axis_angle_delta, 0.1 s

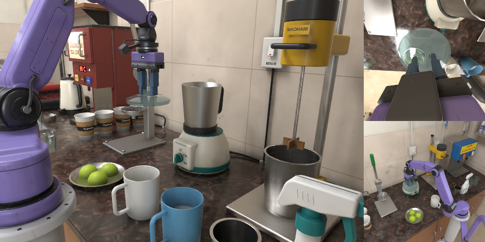R 478 -135 1096, 1 0 -100, -50 -87 0, 35. Camera -382 -278 1236, 96 4 -27, 4 -100 1

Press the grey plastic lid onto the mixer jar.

position: 0.4 -1.5 4.8; rotation: 0.70 0.69 -0.17 0.1; gripper: 2.5
